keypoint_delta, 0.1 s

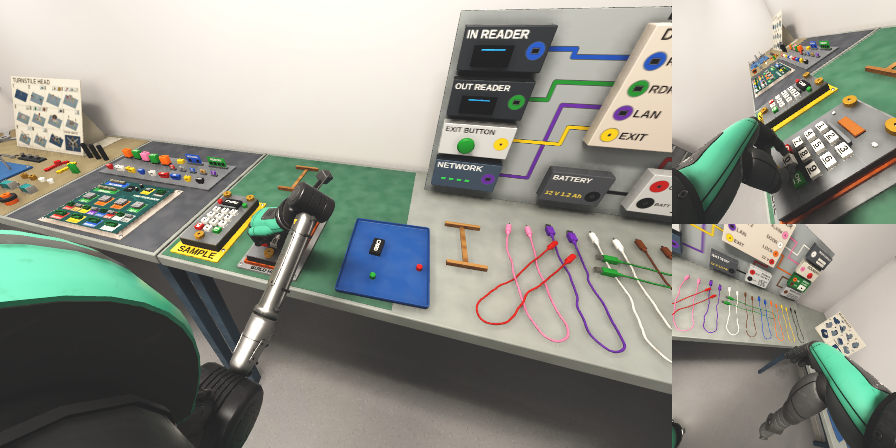R 478 143 -78, -1 100 0, 79 1 61, 96, tips 15 -12 123, 21 106 124, 4 106 125, -13 107 122, -28 104 102. L -161 451 484, -10 98 19, 92 17 -36, 5, tips 16 -33 123, 16 -62 125, 7 -45 63, -10 -42 56, -22 -42 51. Base. Camera 506, -2 64 77, 100 3 0

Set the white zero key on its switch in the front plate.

R500500500 L501502500496500497505502494t501488496i502513496m500501501r500501501l501501501 B500500500
